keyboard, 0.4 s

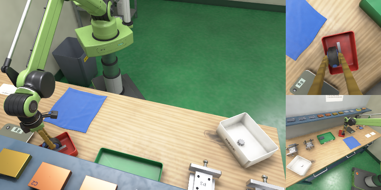R -417 767 412, 0 100 0, 57 0 -82, 31. Camera 837, -2 75 66, 100 2 0

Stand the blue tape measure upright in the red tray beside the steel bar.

> f5 x13
